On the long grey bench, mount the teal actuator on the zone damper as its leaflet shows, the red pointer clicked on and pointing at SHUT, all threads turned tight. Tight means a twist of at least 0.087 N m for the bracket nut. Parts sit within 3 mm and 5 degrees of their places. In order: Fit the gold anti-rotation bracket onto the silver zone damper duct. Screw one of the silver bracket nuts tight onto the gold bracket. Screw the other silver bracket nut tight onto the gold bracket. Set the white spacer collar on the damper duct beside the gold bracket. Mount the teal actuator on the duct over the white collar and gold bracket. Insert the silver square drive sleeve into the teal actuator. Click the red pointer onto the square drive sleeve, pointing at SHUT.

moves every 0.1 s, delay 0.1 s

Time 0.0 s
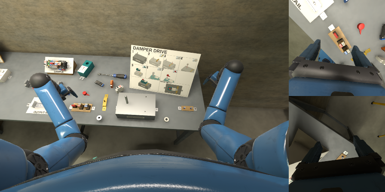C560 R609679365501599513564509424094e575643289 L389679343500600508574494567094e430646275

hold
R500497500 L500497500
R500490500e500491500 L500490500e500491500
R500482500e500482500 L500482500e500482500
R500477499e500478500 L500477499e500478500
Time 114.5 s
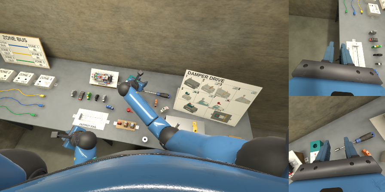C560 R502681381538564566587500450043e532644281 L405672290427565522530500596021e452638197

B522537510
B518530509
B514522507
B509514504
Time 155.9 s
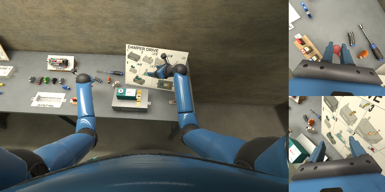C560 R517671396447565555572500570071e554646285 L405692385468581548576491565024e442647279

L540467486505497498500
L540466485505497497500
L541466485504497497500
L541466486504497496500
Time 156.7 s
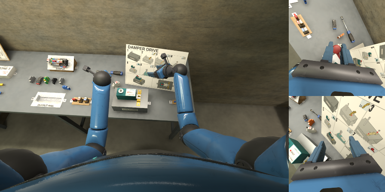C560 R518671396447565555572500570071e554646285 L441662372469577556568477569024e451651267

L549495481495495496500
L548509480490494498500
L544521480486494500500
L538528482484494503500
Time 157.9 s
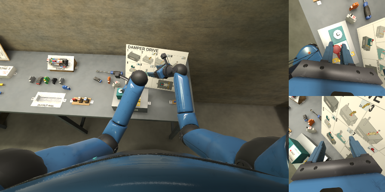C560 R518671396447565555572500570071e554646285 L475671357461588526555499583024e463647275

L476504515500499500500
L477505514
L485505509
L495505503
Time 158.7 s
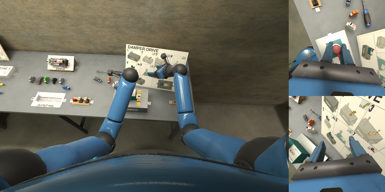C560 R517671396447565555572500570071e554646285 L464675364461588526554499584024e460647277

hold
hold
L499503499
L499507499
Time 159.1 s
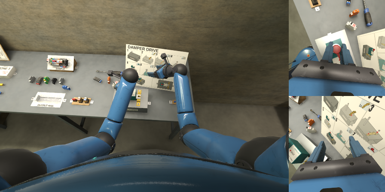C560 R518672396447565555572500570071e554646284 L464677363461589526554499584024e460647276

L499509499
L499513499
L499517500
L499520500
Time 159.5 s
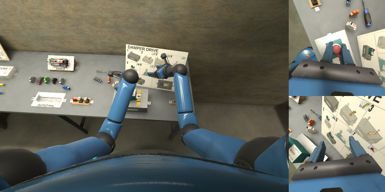C560 R517671396447564555572500570071e554647286 L464678364461588527554498584024e460647277

L499520499
hold
hold
hold
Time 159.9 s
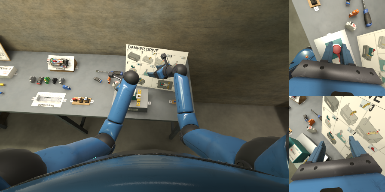C560 R517671396447564555572500570071e554647286 L464679365460587528554498584025e460647277

L499511499
L499506499
L499502499
L499499499
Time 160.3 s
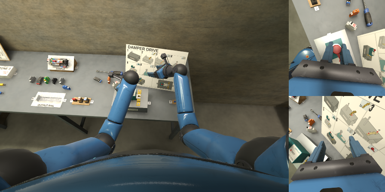C560 R517671396447565555572500570071e554646285 L464679364461588527554498584025e460647276

L499498499
hold
hold
L499498500500500500515
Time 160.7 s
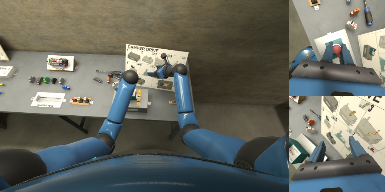C560 R517671396447565555572500570071e554646284 L464679363461588526554499584024e460647275

L499497500
hold
hold
hold
hold
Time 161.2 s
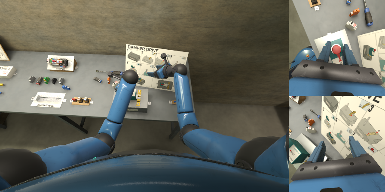C560 R517671396447565555572500570071e554646285 L464678363461588526554499584040e460647275

hold
hold
hold
L500499499
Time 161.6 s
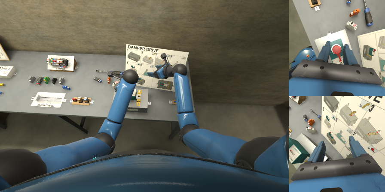C560 R517671396447565555572500570071e554646285 L464678363461588526554499584039e460647276

L501495499
L503488498
L503478496502500503500
L500469494506501508500
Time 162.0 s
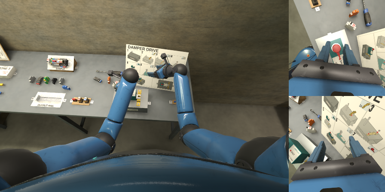C560 R518671396447565555572500570071e554646285 L465674363461588527555499584039e460647276

L496464493509501513500
L492463492511501518500
L491469493511500518500
L493478494508500514500
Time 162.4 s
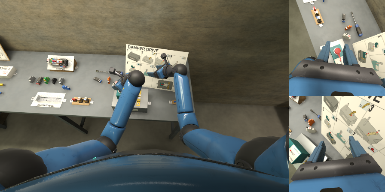C560 R517671396447565555572500570071e554646285 L463659360444573539556499583039e462648273

L496487497504500509500
hold
L500499501
hold
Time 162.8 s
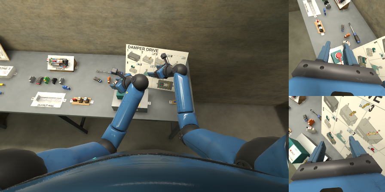C560 R518671396447565555572500570071e554646285 L461654359437564543556500583039e462649270

hold
L500500499
hold
hold
hold
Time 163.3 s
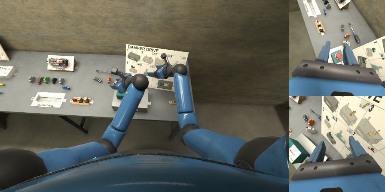C560 R518671396447565555572500570071e554646285 L461654359437564543556500583039e462649270

hold
hold
hold
hold
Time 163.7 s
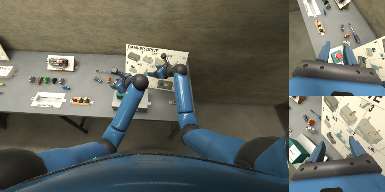C560 R518671396447565555572500570071e554646285 L461654359437564543556500583039e462649270

hold
hold
hold
hold
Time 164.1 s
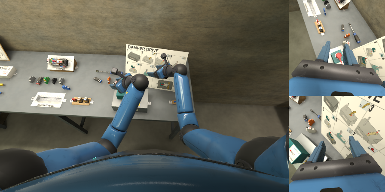C560 R518671396447565555572500570071e554646285 L461654359437564543556500583039e462649270

done
